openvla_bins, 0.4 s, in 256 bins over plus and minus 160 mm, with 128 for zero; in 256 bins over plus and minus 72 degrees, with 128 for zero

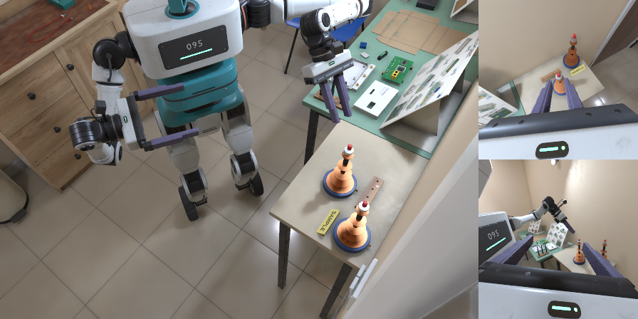R -136 -129 933, 94 -27 18, 32 88 -35, 128. L 285 -123 1011, 36 86 35, -86 45 -23, 30. Base. Camera 1074, -8 -57 -82

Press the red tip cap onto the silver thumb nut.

done
